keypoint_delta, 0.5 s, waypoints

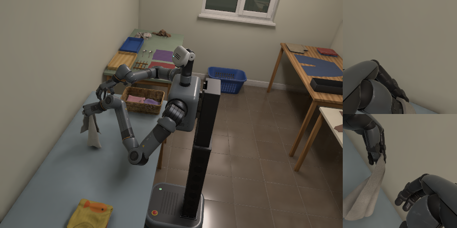R -345 988 1545, -12 99 -4, -93 -13 -36, 44, tips 17 16 124, 26 77 125, 6 77 125, -15 77 121. L -425 996 1406, -36 71 60, 85 0 52, 0, tips 15 -37 125, 24 -49 124, 6 -50 125, -13 -48 121. Base. Camera 2098, 5 57 82, 100 -9 0

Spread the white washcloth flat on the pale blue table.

R504503506502502492493499493t500500500i500500500m500500500r500500500 L500494504503505494503505494t507465484i498517492m500509495r500500500 B501500500
